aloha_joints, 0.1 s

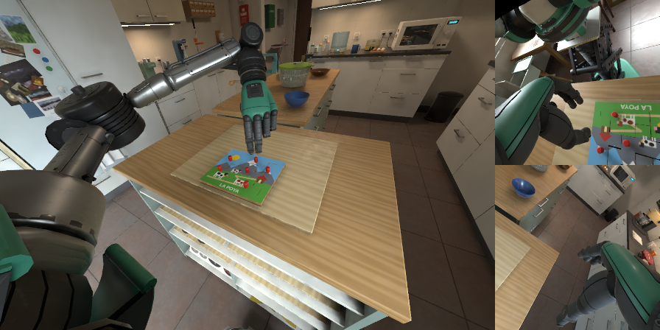R joints 142 12 -79 47 -95 102 -145, 564 -78 459, 0 0 -100, 100 0 0, 96, tips 15 -12 123, 21 106 124, 4 106 125, -13 107 122, -28 104 102. L joints 113 49 -88 80 134 -114 -102, 463 232 165, 0 0 -100, 83 56 0, 42, tips 15 -18 124, 24 -75 125, 7 -75 125, -10 -40 66, -21 -39 60. Torso joints 203. Base. Head 31 30. Camera 155 46 382, 64 44 -62, 50 -86 -9
[1.973, 0.853, -1.544, 1.391, 2.332, -1.991, -1.780, 0.43, 0.015, -0.018, 0.124, 0.024, -0.075, 0.125, 0.007, -0.075, 0.125, -0.010, -0.040, 0.066, -0.021, -0.039, 0.060, 2.471, 0.213, -1.379, 0.829, -1.656, 1.775, -2.527, 1.00, 0.015, -0.012, 0.123, 0.021, 0.106, 0.124, 0.004, 0.106, 0.125, -0.013, 0.107, 0.122, -0.028, 0.104, 0.102, 0.203, 0.000, 0.000, 0.000, 0.536, 0.525]

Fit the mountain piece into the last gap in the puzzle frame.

done
